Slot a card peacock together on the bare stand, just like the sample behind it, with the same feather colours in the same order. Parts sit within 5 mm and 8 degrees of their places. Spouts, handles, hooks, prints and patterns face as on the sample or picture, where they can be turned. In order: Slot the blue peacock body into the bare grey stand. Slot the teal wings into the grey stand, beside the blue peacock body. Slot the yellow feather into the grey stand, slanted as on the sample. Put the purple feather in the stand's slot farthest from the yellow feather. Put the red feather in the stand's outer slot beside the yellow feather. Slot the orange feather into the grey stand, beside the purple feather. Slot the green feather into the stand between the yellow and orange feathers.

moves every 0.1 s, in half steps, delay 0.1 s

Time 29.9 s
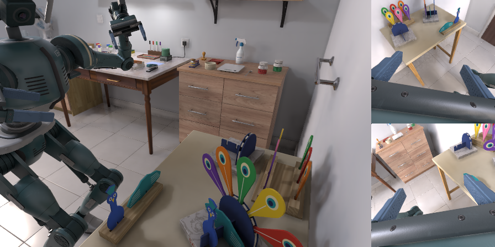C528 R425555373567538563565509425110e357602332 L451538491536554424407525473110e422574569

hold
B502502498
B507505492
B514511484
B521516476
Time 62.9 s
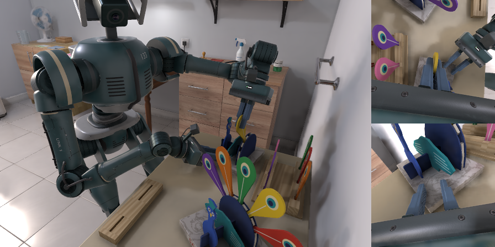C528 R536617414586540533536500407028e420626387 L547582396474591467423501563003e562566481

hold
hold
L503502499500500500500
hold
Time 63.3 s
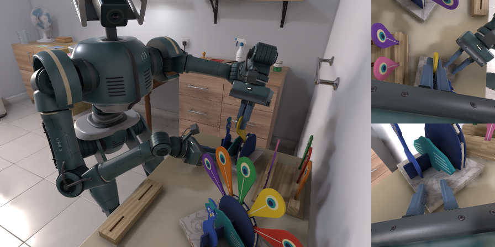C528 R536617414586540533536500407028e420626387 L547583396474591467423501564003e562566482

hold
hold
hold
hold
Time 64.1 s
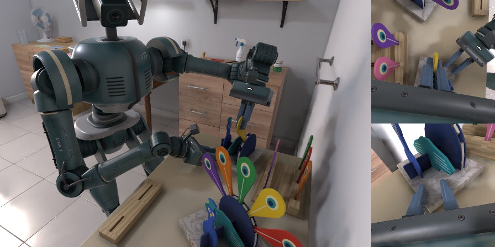C528 R536617414586540533536500407028e420626387 L547583396474591467423501564006e562566482

L503500499
L503500499
L501500498500500500506
L500496500
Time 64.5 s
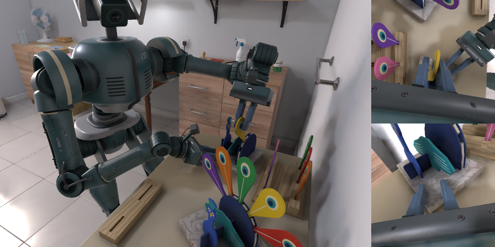C528 R536617414586540533536500407028e420626387 L547583396474591467423501564020e562566482

L502490505
L507476511
L512460515502500501514
L519440513499498502500
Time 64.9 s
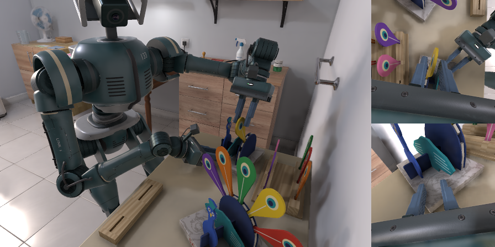C528 R536617414586540533536500407028e420626387 L548579398474591467423501564026e563564482

L524424509497494503500
L535442487494490506500
L544482454491488507500
L550520433489486507500
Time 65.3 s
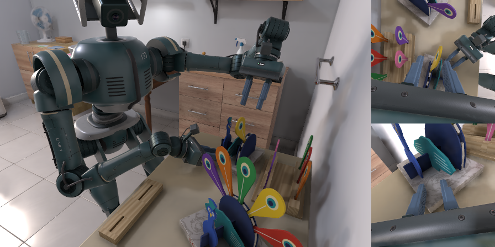C528 R536617414586540533536500407028e420626387 L555566395473588461419500558036e563558479

L545544429489484507500
L538556435489484507500
L535558440490486505500
L527548455492490504500
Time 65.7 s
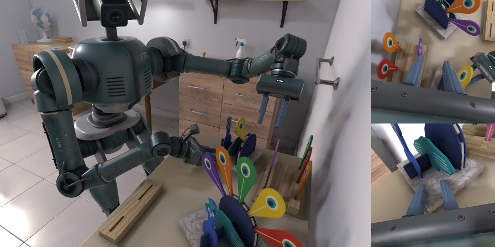C528 R536617414586540533536500407028e420626387 L564576381474583452413501549036e561562473

L515532469
L510518484
L503510492500498500500
L501504498
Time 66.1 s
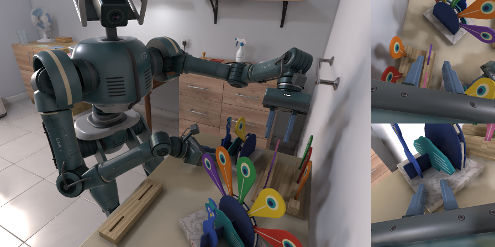C528 R536617414586540533536500407028e420626387 L566581377474582450412500547036e560564470

hold
hold
hold
L499510496
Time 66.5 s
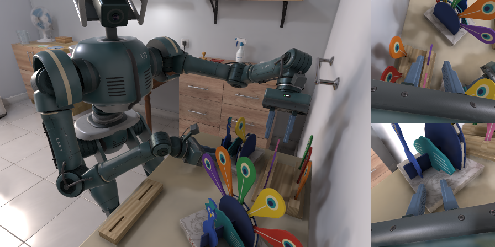C528 R536617414586540533536500407028e420626387 L566581377474582450411500546036e560564471

L497522490
L494538483
L491546478
L491546478
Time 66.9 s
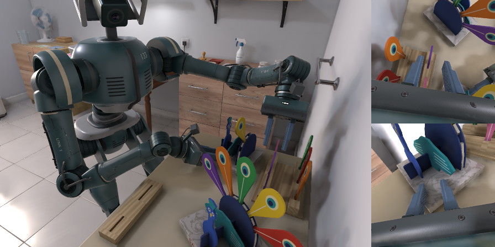C528 R536617414586540533536500407028e420626387 L565588374474582450411500546036e559567469

L490540479
L493530485
L497524490
L498514493
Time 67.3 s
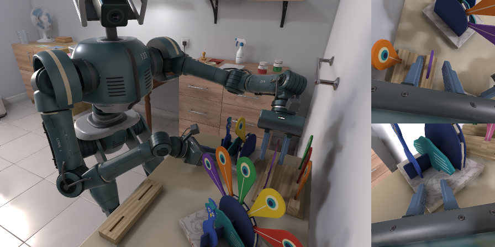C528 R536617414586540533536500407028e420626387 L563595370474582450411500546036e557570467

L499508496
hold
hold
L500502500500500500464
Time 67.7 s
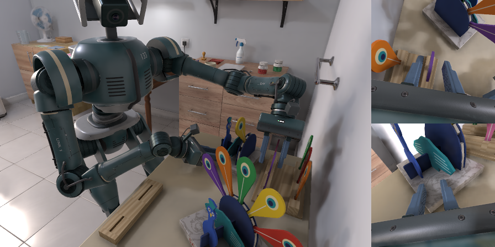C528 R536617414586540533536500407028e420626387 L563596370474582450411500546036e557570467

hold
hold
hold
hold
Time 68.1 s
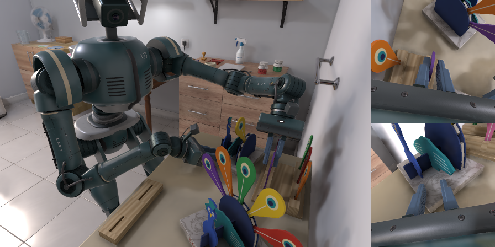C528 R536617414586540533536500407028e420626387 L563596370474582450411501547005e557570467

hold
hold
hold
hold
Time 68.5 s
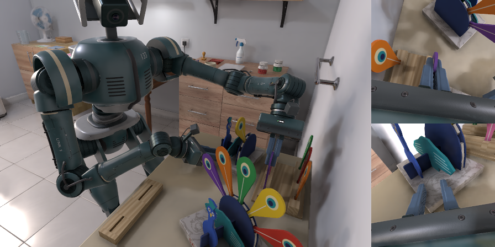C528 R536617414586540533536500407028e420626387 L563596370474582450411501546003e557570467

hold
hold
hold
L503502499
hold
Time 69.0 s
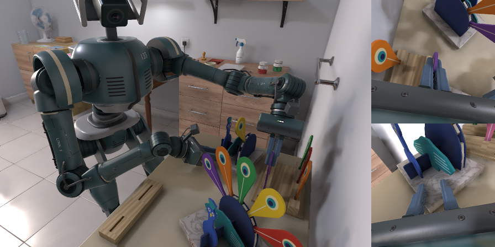C528 R536617414586540533536500407028e420626387 L563596370474582450411501546003e557570467

hold
hold
L500496500
L500488500
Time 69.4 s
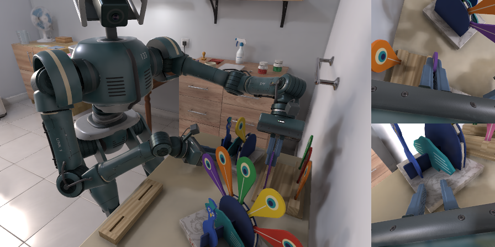C528 R536617414586540533536500407028e420626387 L563596370474582450411500546003e557570467

L502472501
L502456501497500501500
L502434507492502505500
L505418517486504510500
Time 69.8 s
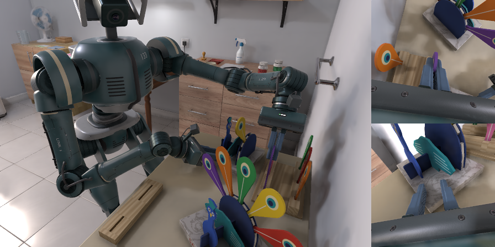C528 R536617414586540533536500407028e420626387 L563588370473581448412501547003e558566467

L509412535480506514500
L512416553476506519500
L516430572474506520500
L521446582474506518500
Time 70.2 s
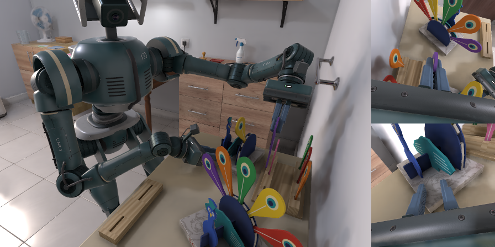C528 R536617414586540533536500407028e420626387 L565569379463568437413499550003e562566478

L525462590474506518500
L525478596474508520500
L524494598472508519500
L524506598472506518500
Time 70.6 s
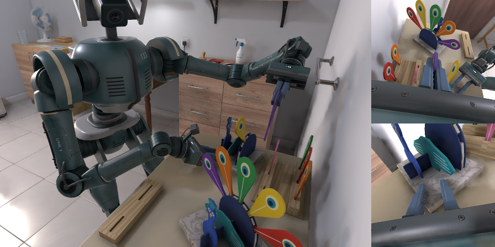C528 R536617414586540533536500407028e420626387 L570561400451548427416497554003e562573498

L525518596474506518500
L523528594474508518500
L524540592474508520500
L523548589474506520500e468544552
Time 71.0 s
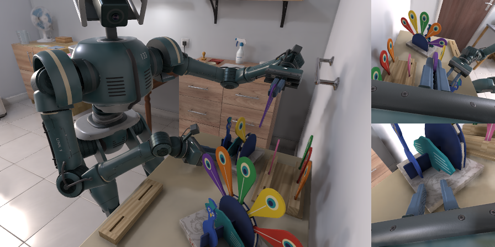C528 R536617414586540533536500407028e420626387 L574565422443526422419498559003e557582515

L522554585474506518500e468542542
L521562578474506518500
L518568568477506517500
L515570559480506514500
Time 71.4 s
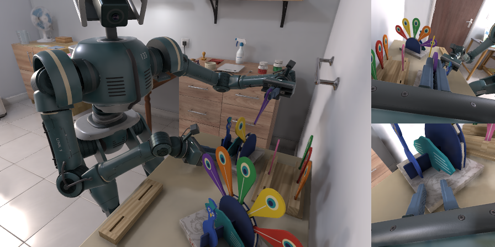C528 R536617414586540533536500407028e420626387 L578575438438504422421499562003e551588522

L509558535488504509500
L504542512
L502524501
L501510498
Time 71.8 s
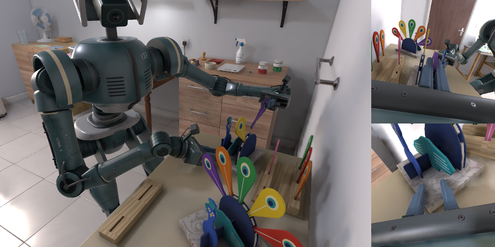C528 R536617414586540533536500407028e420626387 L580587447436492423423500564003e548594522

hold
hold
L510502491
L517504483
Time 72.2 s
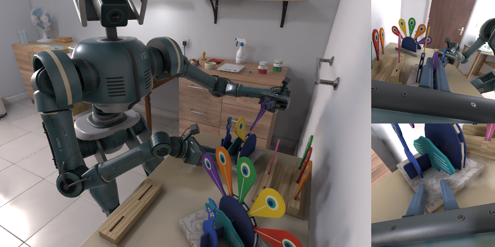C528 R536617414586540533536500407028e420626387 L580587446436493423423500564003e549594520

L516504478
L514504479
L508504484
L502506488
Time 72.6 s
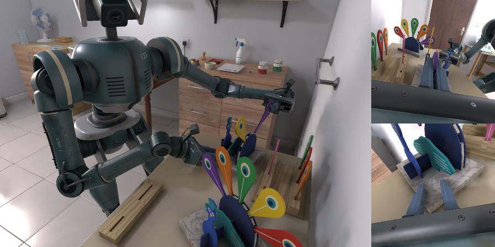C528 R536617414586540533536500407028e420626387 L584588442436493424423500564003e551593515

L497506490
L495508492
L495508492
L495508492
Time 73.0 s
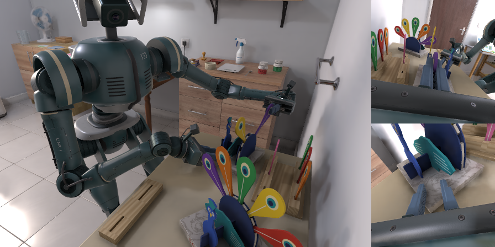C528 R536617414586540533536500407028e420626387 L583589440436493423423500564003e550594514

L491510488
L490512486
L490512486
L488512485
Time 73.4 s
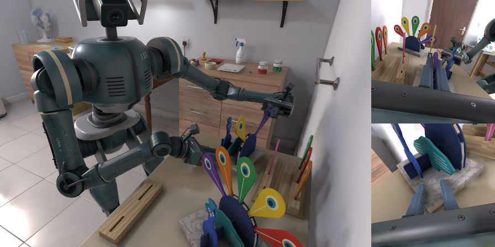C528 R536617414586540533536500407028e420626387 L581591438436493423423500564003e549596514

L490510486
L492510486
L493510489
L495508492
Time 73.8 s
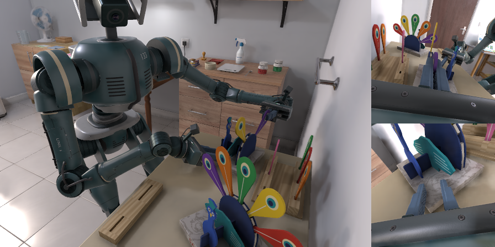C528 R536617414586540533536500407028e420626387 L579593435436493423423500564003e549597514

L494506494
L496506494
hold
hold
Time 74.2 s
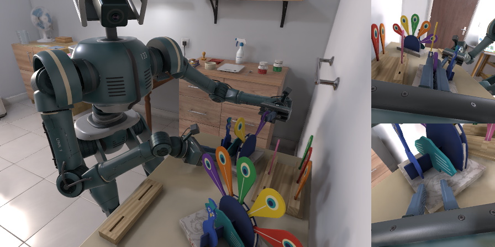C528 R536617414586540533536500407028e420626387 L578593434436492423423500564003e548598514

L501502498500500500500
hold
hold
hold
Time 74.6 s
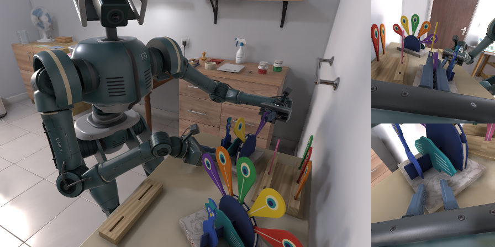C528 R536617414586540533536500407028e420626387 L578593434436492423423500564003e548598514

hold
hold
hold
hold
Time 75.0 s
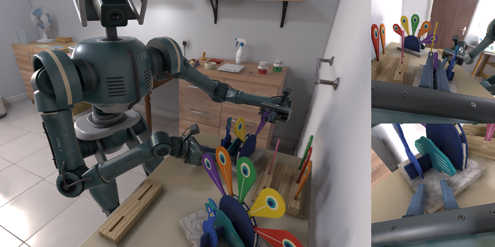C528 R536617414586540533536500407028e420626387 L578593434436492423423500564003e548598514

L501502498500500500513
hold
hold
hold
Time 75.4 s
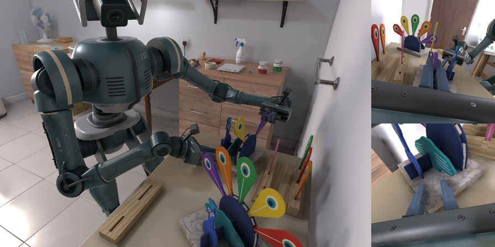C528 R536617414586540533536500407028e420626387 L578593434436492423423500564003e548598514

hold
L502500501
L502500501500500500506
L502496501
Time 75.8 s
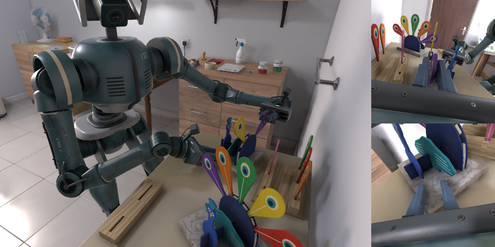C528 R536617414586540533536500407028e420626387 L578593434436492423423500564022e548598514

L502490501502500501500
L504472501
L504448499503500499522
L502438484508498495500
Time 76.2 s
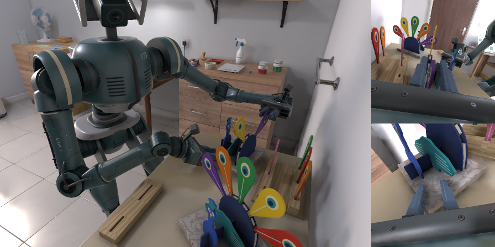C528 R536617414586540533536500407028e420626387 L578587434436493423423500564031e549596515

L498444459517494487500
L495456438524490481500
L496468428525490479500
L501480422525490479500
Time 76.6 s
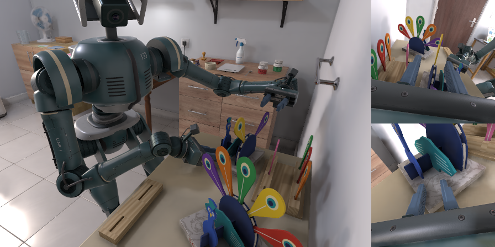C528 R536617414586540533536500407028e420626387 L577577424440510421420500560044e553590514

L503490416526488480500
L507496415526488480500
L515502418525488479500
L523510419525490479500
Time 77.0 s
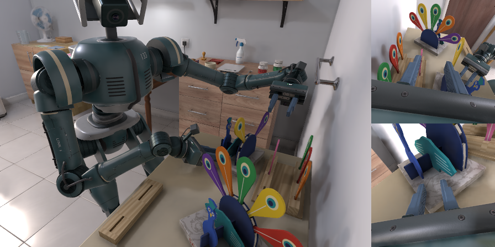C528 R536617414586540532536500407028e420626387 L579575404452538421415502553044e559581500

L532516422526490482500
L544524433523490483500
L554532445518492485500
L548534462510494491500
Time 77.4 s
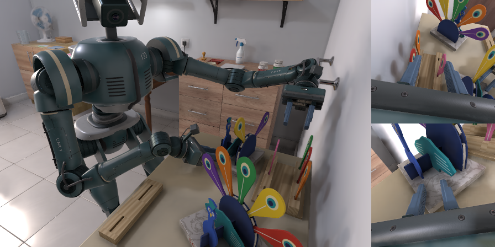C528 R536617414586540532535500407028e420626387 L587578390462555425413505548044e561574487

L532530477
L516520491
L506510496
hold
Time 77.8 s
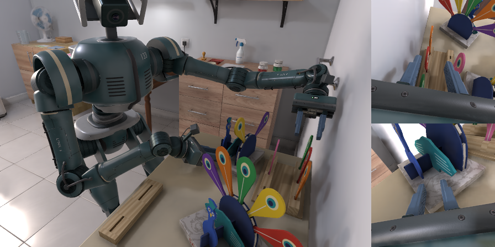C528 R536617414586540533536500407028e420626387 L592583386465558426412506547044e561570478

hold
L500504500
L498510495
L493520485
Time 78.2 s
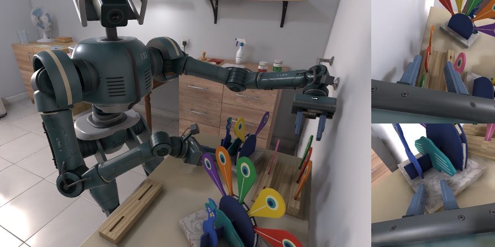C528 R536617414586540533536500407028e420626387 L592584386465558426412506547044e561571478

L490530475
L487536472
L488534474
L493528478
